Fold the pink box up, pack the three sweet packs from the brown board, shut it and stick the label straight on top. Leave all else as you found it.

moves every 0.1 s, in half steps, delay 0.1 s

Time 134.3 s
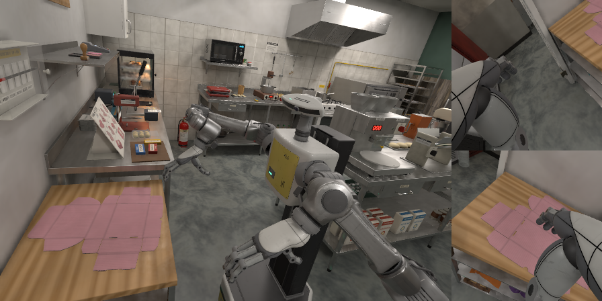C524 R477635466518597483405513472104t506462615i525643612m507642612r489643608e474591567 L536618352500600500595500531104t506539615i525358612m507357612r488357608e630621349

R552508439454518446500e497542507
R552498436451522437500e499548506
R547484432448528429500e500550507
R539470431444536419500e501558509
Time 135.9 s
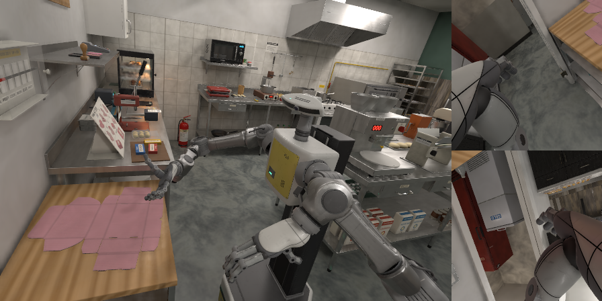C524 R431621446418459460529530409104t506461615i525643612m507643612r489643608e481639572 L535618352500600500595500531104t506539615i525358612m507357612r488357608e630621349

R331570667421580389500e519540504
R366572669424576401500e515528505
R400576660429570410500e514524503
R432582644433566417500e511520503
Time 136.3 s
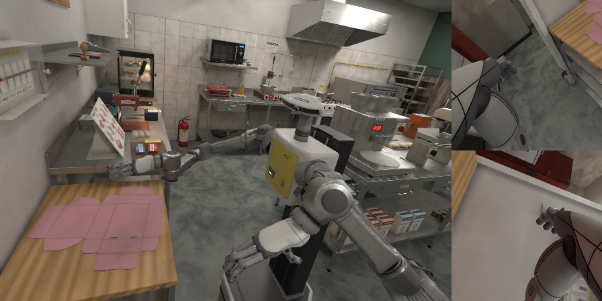C524 R397639482406529517474471408104t506461615i525643612m507643612r489643608e485648575 L535618352500600500595500531104t506539615i525358612m507357612r488357608e630621349

R462588628438562421500e511518503
R487588607447556427500e510518501
R506584588453550433500e508514502
R520576573459544438500e507512503
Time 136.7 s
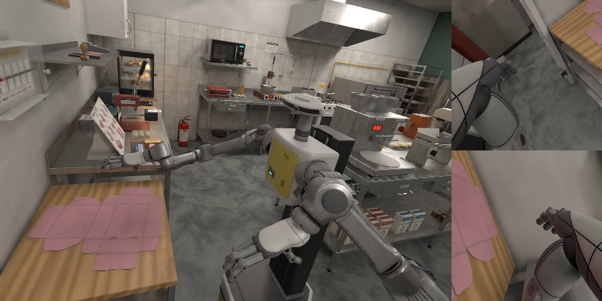C524 R392663510454586523419470450104t506461615i525643612m507643612r489643608e488653577 L535619352500600500595500531104t506539615i525358612m507357612r488357608e630621349

R527562558466538446500e507510503
R530550545471532454500e506508501
R530540533477526460500e503504501
R528530525481520467500e502502499
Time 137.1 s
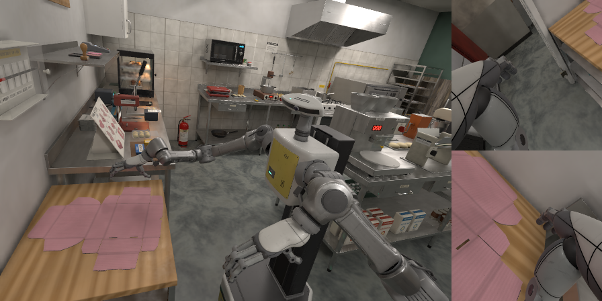C524 R398675518488599510404491474104t506461615i525643612m507643612r489643608e490655578 L535618352500600500595500531104t506539615i525358612m507357612r488357608e630621349

R522520517487516475500e501502497
R515514512492510484500
R509506506497504492500
R504500502499502498500
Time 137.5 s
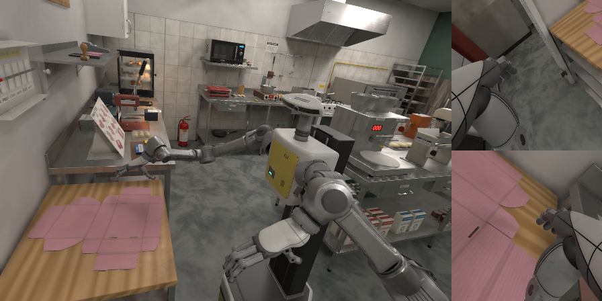C524 R403679521505600501402505483104t506461615i525643612m507643612r489643608e491655579 L535619352500600500595500531104t506539615i525358612m507357612r488357608e630621349

hold
R502498503500500500500
hold
L501498502
L495502496504498502500
L480514484508496505500e478522499
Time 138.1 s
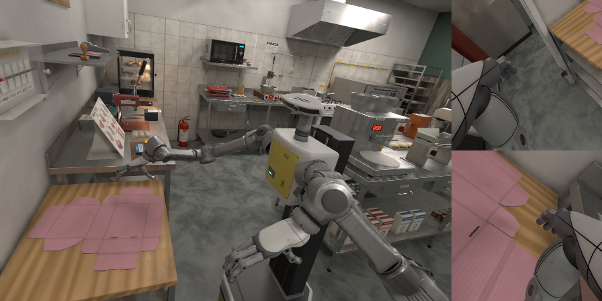C524 R403679521505600501401505484104t506461615i525643612m507643612r489643608e491656579 L535619351500600500595500531104t506539615i525358612m507357612r488357608e630621349

L461530472514492508500e462544500
L441550462521490511500e448562504
L417570458524488511500e430576509
L389590466527488509500e404586516
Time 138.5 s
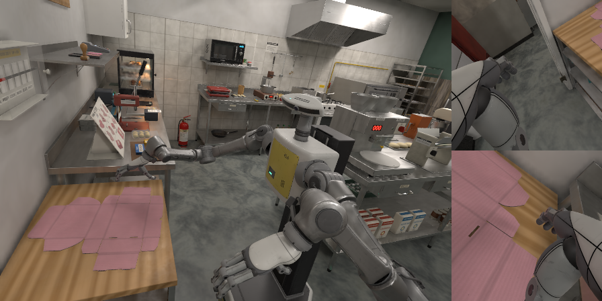C524 R403679521505600501401505484104t506461615i525643612m507643612r489643608e491656579 L527625346495599511594501535104t506539615i525358612m507357612r488357608e623629349

L362610487526490507500e379590526
R499500503 L334626517523492502500e357588540
L312632554518498498500e338578554
L298628596508504495500e326560569
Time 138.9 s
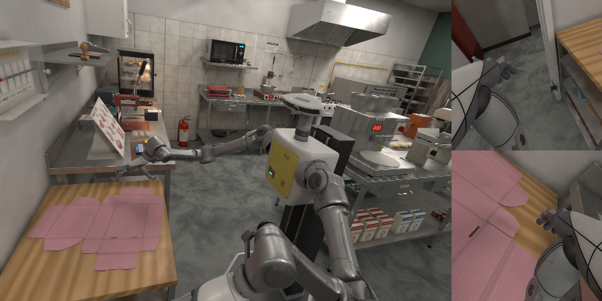C524 R403679521505600501401505484104t506461615i525643612m507643612r489643608e491656579 L498648343491595530591495542104t506539615i525358611m507357612r488357608e599647354

L297614635499510494500e322540586
L306592665489516493500
L324568679480518494500
L348544683472520496500
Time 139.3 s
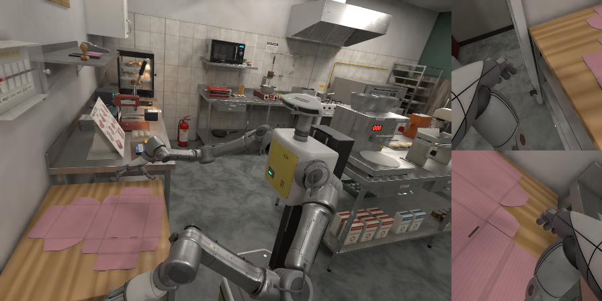C524 R403679521505600501401505484104t506461615i525643612m507643612r489643608e491656579 L456673369500594534593487534104t506539615i525358611m507357612r488357608e561655371

L375524673468522501500
L402510652467520504500
L427500621472516504500e425470580
L450494590477512505500e447472559
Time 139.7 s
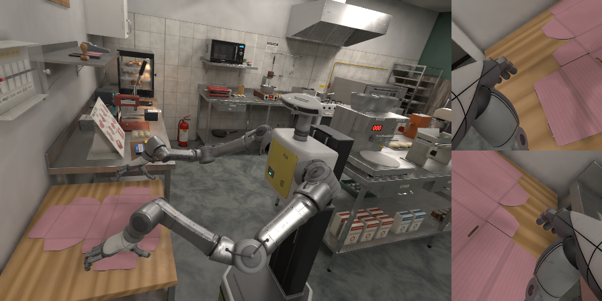C524 R403679521505600501401505484104t506461615i525643612m507643612r489643608e491656579 L428680403507599513597490522104t506539615i525358611m507357612r489357608e535651393

L471492556484508505500
L490496525
hold
L503498498
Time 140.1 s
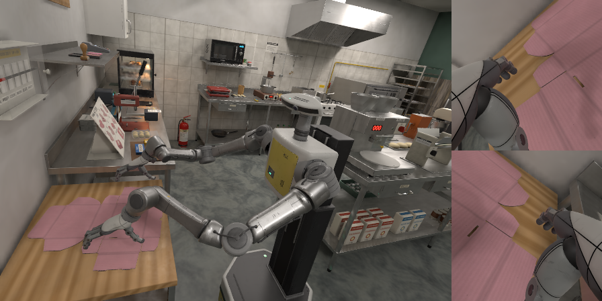C524 R403679521505600501401505484104t506461615i525643612m507643612r489643608e491656579 L420679416506600501598494517104t506539615i525358611m507357612r489357608e528647402

hold
hold
hold
hold
L505496497
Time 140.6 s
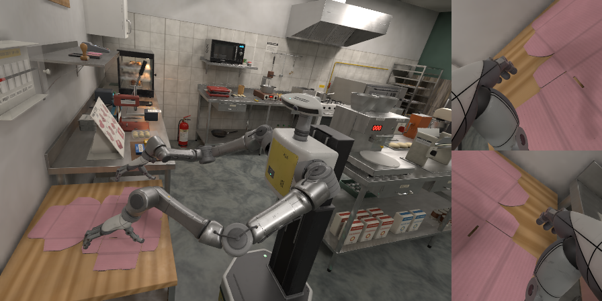C524 R403679521505600501401505484104t506461615i525643612m507643612r489643608e491656579 L420679416505600501598495517104t506539615i525358611m507357612r489357608e528647401

hold
L504496500
hold
hold
R499514498t500501501i500496503m500498503r500497503 L498514501500502500500t500499501i500502503m500502503r500502503
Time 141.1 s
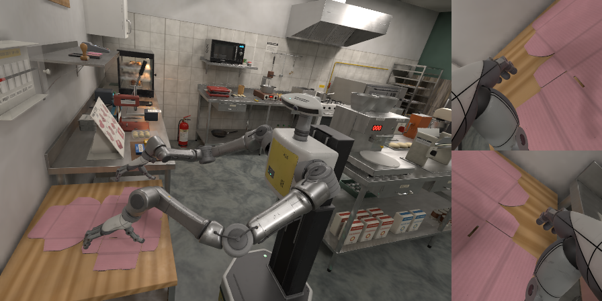C524 R403679521505600501401505484104t506461615i525643612m507643612r489643608e491656579 L421679416505600501598495517104t506539615i525358611m507357612r489357608e528647401

R496530498t500502502i500497502m500499501r500494506 L496532500t500498502i500501501m500501501r500506506
R495538496t499511507i500493504m500497501r500494506 L493540500t499490507i500506504m500503502r500506506
R494538494t500503501i500498502m500497502r500498501 L493538500t500498501i500503502m500503502r500501501
R495536496500500500500t500504503i500496505m500494506r500497502 L494538501t500496502i500505506m500506506r500502502
